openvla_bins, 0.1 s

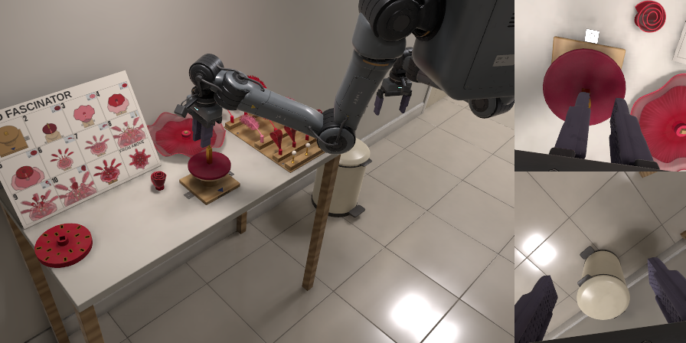R 496 -231 1716, -5 77 63, -97 10 -21, 94. L -152 -89 1258, -14 75 65, -68 -55 49, 24. Base. Camera 1703, 5 -77 -63

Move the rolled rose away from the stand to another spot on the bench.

128 128 128 128 128 128 255 109 133 130 128 125 132 139 128 128 128
